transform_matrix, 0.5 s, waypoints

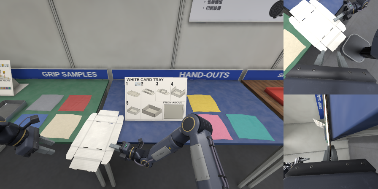R 487 173 806, 38 91 -13, -2 -13 -99, 2. L 380 400 973, 23 -41 -89, -86 -51 1, 40. Base. Camera 60 2 1510, 80 0 -61, 0 -100 0
right matrix: 0.924 -0.018 0.382 0.487 -0.381 -0.134 0.915 0.173 0.035 -0.991 -0.130 0.806; gripper: 0.002
left matrix: 0.453 -0.862 0.227 0.380 -0.760 -0.507 -0.406 0.400 0.465 0.012 -0.885 0.973; gripper: 0.040
base: 0.000 0.000 0.000

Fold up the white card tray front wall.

right matrix: 0.925 -0.049 0.377 0.487 -0.367 -0.370 0.853 0.175 0.098 -0.928 -0.361 0.813; gripper: 0.000
left matrix: 0.453 -0.862 0.227 0.380 -0.760 -0.507 -0.407 0.400 0.465 0.012 -0.885 0.973
